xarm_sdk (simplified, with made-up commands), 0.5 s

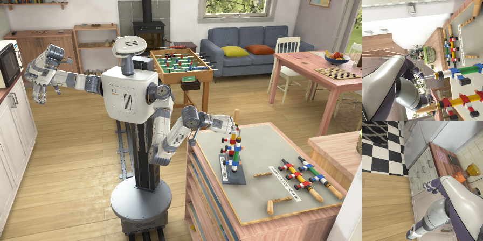R 360 -270 355, 0 0 -100, 100 0 0, 96, tips 15 -12 123, 21 106 124, 4 106 125, -13 107 122, -28 104 102. L 261 618 298, -80 22 -55, -19 -97 -12, 26, tips 15 -18 124, 15 -75 125, 7 -44 74, -10 -40 66, -21 -39 59. Base. Camera 1313 746 932, -82 -28 -49, -33 94 2
right.set_servo_cartesian([359.8, -270.0, 355.1, -180.0, 0.0, 90.0])
right.set_gripper_position(850)
right.move_thumb(14.9, -12.0, 123.1)
right.move_index(21.1, 105.7, 124.2)
right.move_middle(3.9, 106.3, 125.3)
right.move_ring(-12.5, 106.7, 121.6)
right.move_little(-28.1, 104.4, 102.2)
left.set_servo_cartesian([261.4, 617.8, 297.6, -167.6, 55.7, -0.5])
left.set_gripper_position(229)
left.move_thumb(14.5, -18.3, 124.2)
left.move_index(14.9, -74.8, 125.5)
left.move_middle(6.7, -43.6, 74.1)
left.move_ring(-10.1, -40.1, 66.0)
left.move_little(-21.3, -39.4, 59.3)
base.move(0.0, 0.0, 0.0)

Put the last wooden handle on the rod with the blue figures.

right.set_servo_cartesian([359.8, -269.8, 355.4, -180.0, 0.0, 90.0])
left.set_servo_cartesian([334.3, 693.8, 223.3, -165.0, 42.4, 6.2])
left.set_gripper_position(232)
left.move_thumb(14.6, -18.0, 124.2)
left.move_middle(6.6, -43.7, 74.2)
left.move_ring(-10.2, -40.0, 66.0)
left.move_little(-20.9, -39.4, 59.4)
base.move(-0.2, -0.2, 0.0)
